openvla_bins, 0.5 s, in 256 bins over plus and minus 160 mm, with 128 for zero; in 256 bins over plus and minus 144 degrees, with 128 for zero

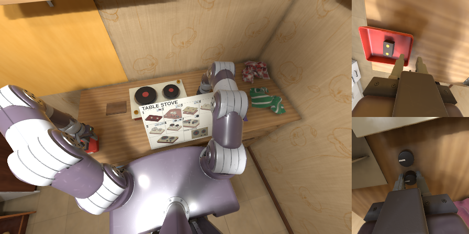R 185 -113 983, -1 48 88, -23 -85 47, 32. L -484 125 779, -1 46 89, 96 -25 14, 34. Base. Camera 829, 0 -47 -88

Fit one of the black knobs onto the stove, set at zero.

128 119 112 128 128 128 0 128 128 128 128 128 128 91 128 128 128
